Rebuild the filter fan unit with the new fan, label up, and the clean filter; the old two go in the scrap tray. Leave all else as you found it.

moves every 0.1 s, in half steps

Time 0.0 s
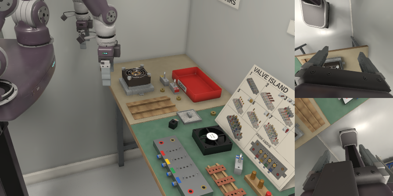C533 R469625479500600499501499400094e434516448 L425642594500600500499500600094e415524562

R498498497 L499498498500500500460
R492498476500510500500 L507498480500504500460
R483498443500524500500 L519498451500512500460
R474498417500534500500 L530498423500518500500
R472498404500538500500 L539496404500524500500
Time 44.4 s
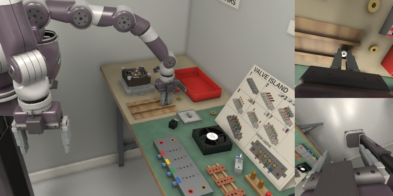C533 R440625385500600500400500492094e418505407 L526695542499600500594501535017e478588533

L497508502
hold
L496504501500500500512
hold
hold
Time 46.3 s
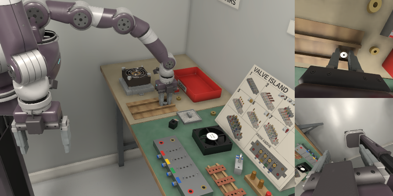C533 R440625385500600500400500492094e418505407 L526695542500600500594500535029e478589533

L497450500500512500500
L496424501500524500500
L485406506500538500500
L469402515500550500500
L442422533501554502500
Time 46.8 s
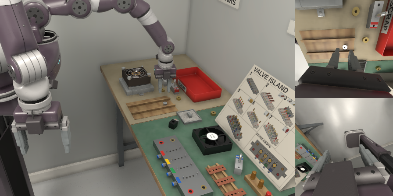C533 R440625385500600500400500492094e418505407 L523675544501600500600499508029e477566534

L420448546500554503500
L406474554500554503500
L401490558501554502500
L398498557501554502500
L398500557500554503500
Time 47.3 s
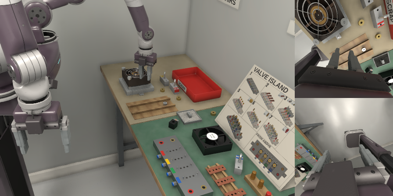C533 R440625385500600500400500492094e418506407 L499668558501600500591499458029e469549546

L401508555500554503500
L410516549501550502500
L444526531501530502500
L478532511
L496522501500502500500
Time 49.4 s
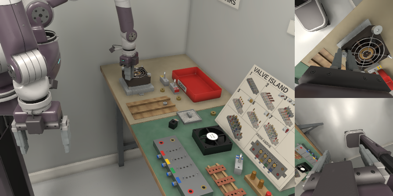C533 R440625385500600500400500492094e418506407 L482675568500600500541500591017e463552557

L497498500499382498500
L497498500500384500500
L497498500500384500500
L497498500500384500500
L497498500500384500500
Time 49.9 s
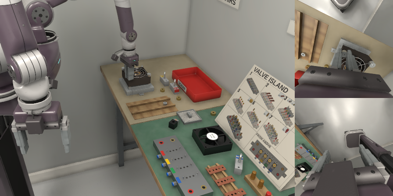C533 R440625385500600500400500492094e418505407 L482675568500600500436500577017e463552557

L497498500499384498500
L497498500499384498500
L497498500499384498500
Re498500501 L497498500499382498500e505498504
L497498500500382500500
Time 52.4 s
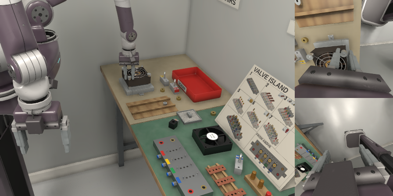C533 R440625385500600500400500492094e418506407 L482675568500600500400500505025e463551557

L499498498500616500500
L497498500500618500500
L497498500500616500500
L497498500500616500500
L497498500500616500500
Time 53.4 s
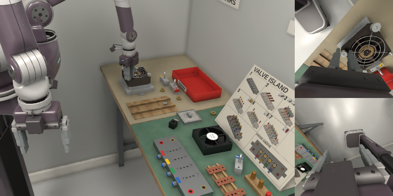C533 R440625385500600500400500492094e418506407 L482675568500600500565500576025e463552557

L497498500500616500500
L499498498502616499500
L499498498502616499500
L497498500500616500500
L497498500500616500500
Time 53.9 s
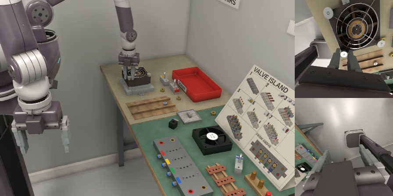C533 R440625385500600500400500492094e418506407 L482675568500600500597500475025e463552557

L497498500500600500474
L500498500500518500500
L500498500500428500500
L498498501502390499500
L498498501502384499500
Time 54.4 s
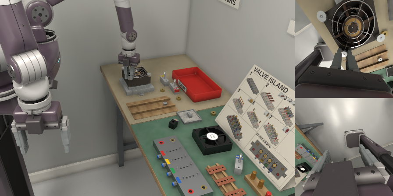C533 R440625385500600500400500492094e418506407 L482675568500600500598500481018e463552556

L497498500500382500500
L497498500499382498500
L497498500499384498500
L497498500500384500500
L497498500500384500500
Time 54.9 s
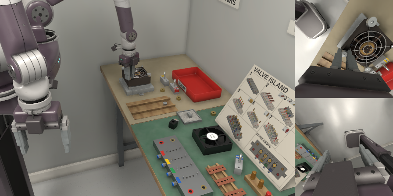C533 R440625385500600500400500492094e418506407 L482675568500600500560500580017e463552556

L497498500499382498500
L497498500499384498500
L497498500500384500500
L497498500500384500500
L497498500499382498500
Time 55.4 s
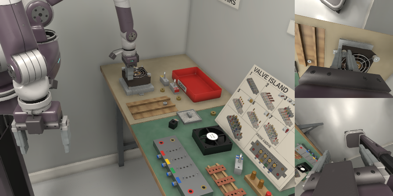C533 R440625385500600500400500492094e418506407 L482675568500600500454500589017e462552556

L497498500499384498500
L497498500499384498500
L497498500499382498500
L499498498499382498500
L499498498499384498500
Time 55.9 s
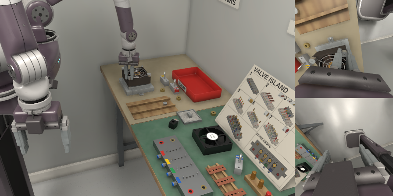C533 R440625385500600500400500492094e418506407 L482675568500600501400500498017e462552556

L499498498499384498500
L499498498499382498500
L499498498499384498500
L499498498499384498500
L499498498499384498500
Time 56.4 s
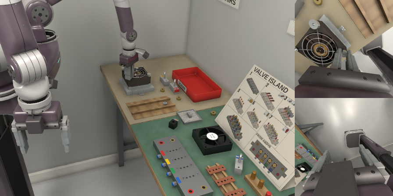C533 R440625385500600500400500492094e418506407 L482675568500600500458500409017e462552556

L499498498500384500500
L499498498500392500500
L499498498500432500500
hold
hold
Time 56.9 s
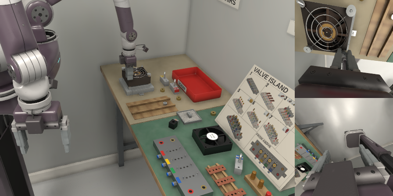C533 R440625385500600500400500492094e418506407 L482675568500600500531500405017e462552556

L499498498500500500500
hold
hold
L499498498500550500510
L499498498500600500508
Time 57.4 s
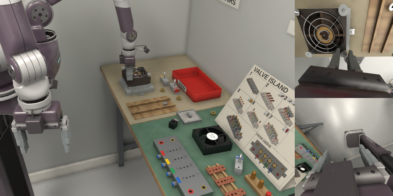C533 R440625385500600500400500492094e418506407 L482675568500600500505500400027e462552556

L497498500500614500500
L497498500500616500500
L497498500500618500500
L498498501500618500500
L498498501500616500500
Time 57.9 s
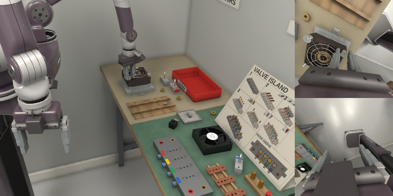C533 R440625385500600500400500492094e418506407 L482675568500600500413500451025e462552556

L499498498500616500500
L499498498500616500500
L497498500500616500500
L497498500500616500500
L497498500500616500500
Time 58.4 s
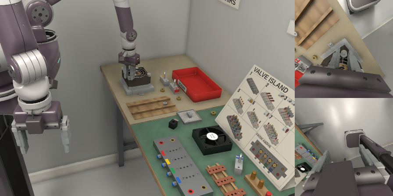C533 R440625385500600500400500492094e418506407 L482675568500600500418500557025e462552556

L497498500500616500500
L497498500501616502500
L499498498503618500500
L499498498500616500500
L497498500500616500500
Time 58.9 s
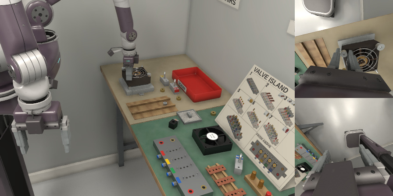C533 R440625385500600500400500492094e418506407 L482675568500600500515500599025e462552556

L497498500500616500500
L497498500500616500500
L497498500500616500500
L497498500502616499500
L499498498502616499500
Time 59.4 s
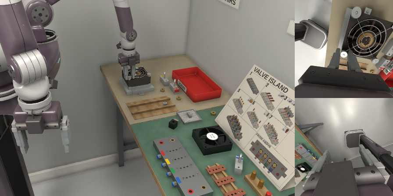C533 R440625385500600500400500492094e418506407 L482675568500600500595500530025e461552556

L499498498501618502500
L498498501500618500500
L497498500500616500500
L497498500502600499474
L499498498502518499500
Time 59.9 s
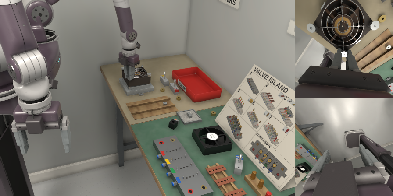C533 R440625385500600500400500492094e418506407 L482675568500600500579500439018e461552556

L497498500500430500500
L497498500499390498500
Re498500501 L497498500499382498500e505498504
L497498500500382500500
L497498500500384500500
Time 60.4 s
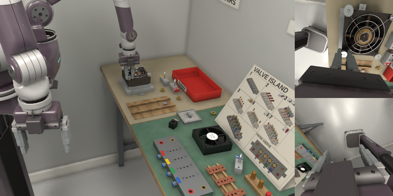C533 R440625385500600500400500492094e418506407 L482675568500600501593500537017e462552556

L497498500499384498500
L497498500499384498500
L497498500499384498500
L497498500500384500500
L497498500500384500500
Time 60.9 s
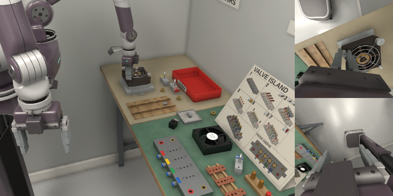C533 R440625385500600500400500492094e418506407 L482675568500600501509499600017e462552556

L497498500499384498500
L497498500499382498500
L497498500499382498500
L497498500499384498500
L497498500497384500500
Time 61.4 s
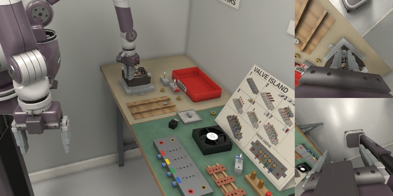C533 R440625385500600500400500492094e418506407 L482675568500600501414500551017e462552556

L497498500497384500500
L497498500500384500500
L497498500500382500500
L497498500500382500500
L497498500500384500500
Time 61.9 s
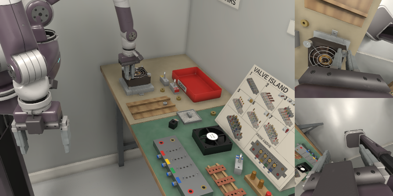C533 R440625385500600500400500492094e418506407 L482675568500600500416500445017e462552556

L497498500499384498500
L497498500499384498500
L497498500500384500500
L497498500500384500500
L497498500500392500500
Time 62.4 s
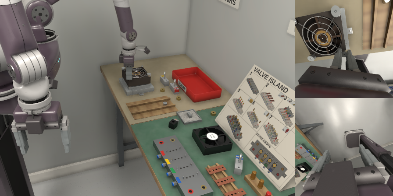C533 R440625385500600500400500492094e418506407 L482675568500600500511500401017e461552556

L497498500500432500500
L497498500500476500500
hold
hold
L497498500500550500510
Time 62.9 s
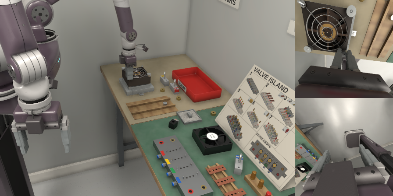C533 R440625385500600500400500492094e418506407 L482675568500600500526500403020e461552556

L497498500500600500508
L500498500500616500500
L499498498500618500500
L499498498500616500500
Re498500501 L497498500502616499500e505498504
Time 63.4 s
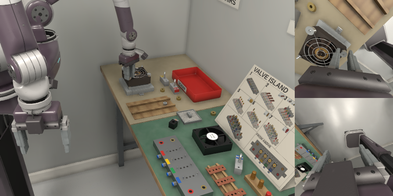C533 R440625385500600500400500492094e418506407 L482675568500600500426500433025e461552556

L497498500502616499500
L497498500500616500500
L500498500500618500500
L498498501501616502500
L497498500501616502500
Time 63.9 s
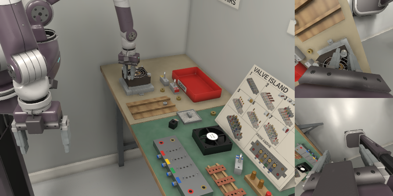C533 R440625385500600500400500492094e418506407 L482675568500600500407500537025e462552556

L499498498500616500500
L499498498500618500500
L497498500500616500500
L497498500500616500500
L498498501500616500500
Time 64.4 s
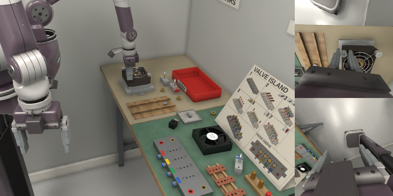C533 R440625385500600500400500492094e418506407 L482675568500600500493500600025e462552556

L497498500502618499500
L497498500502616499500
L497498500501616502500
L499498498501618502500
L499500498500616500500
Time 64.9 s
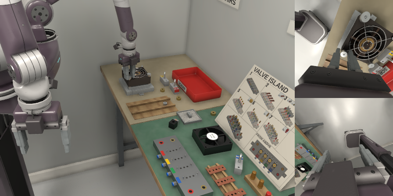C533 R440625385500600500400500492094e418506407 L482675568500600500587500550025e462552556

L497498500500616500500
L497498500500618500500
L497498500502616499500
L497498500502616499500
L499498498500600500474
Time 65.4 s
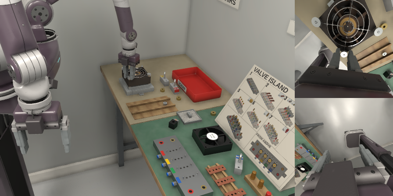C533 R440625385500600500400500492094e418506407 L482675568500600500584500446025e461552556

L499498498500518500500
L497498500500430500500
L497498500500390500500
L497498500500382500500
L497498500500384500500
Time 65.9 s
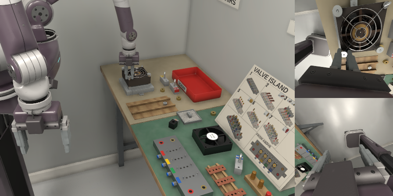C533 R440625385500600500400500492094e418506407 L482675568500600500599500515018e461552556

L497498500499384498500
L497498500499384498500
L497498500500384500500
Re498500501 L497498500500384500500e507498502
L497498500500384500500
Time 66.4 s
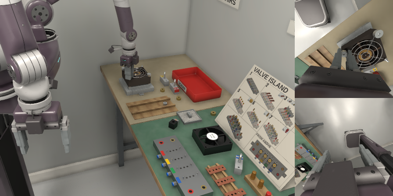C533 R440625385500600500400500492094e417506407 L482675568500600500530500595018e462552556

L497498500500384500500
L497498500499382498500
L497498500499382498500
L497498500499384498500
L497498500499384498500
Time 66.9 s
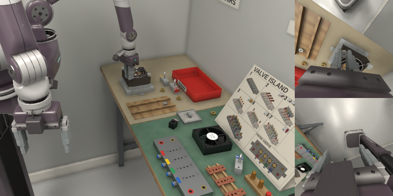C533 R440625385500600500400500492094e417506407 L482675568500600501427500569018e462552556

L497498500497384500500
L497498500499384498500
L497498500500384500500
L497498500500382500500
L497498500499384498500
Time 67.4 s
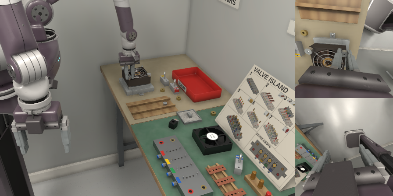C533 R440625385500600500400500492094e417506407 L482674568500600500406500465018e462552556

L497498500499384498500
L497498500500382500500
L497498500500384500500
L497498500500384500500
L497498500500384500500
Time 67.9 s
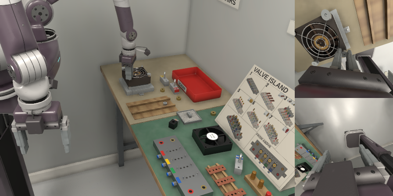C533 R440625385500600500400500492094e417506407 L482674568500600500490500400018e462552556

L497498500500392500500
L497498500500432500500
hold
hold
hold
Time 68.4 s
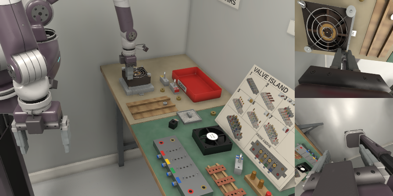C533 R440625385500600500400500492094e417506407 L482674568500600500531500405018e462552556

L497498500500550500510
L497498500500598500508
L497498500500616500500
L500498500500616500500
L500498500500616500500
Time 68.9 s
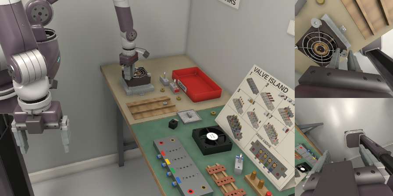C533 R440625385500600500400500492094e417506407 L482674568500600500442500418026e461552556

L497498500500616500500
L497498500500616500500
L499498498500618500500
L499498498500618500500
L497498500500616500500
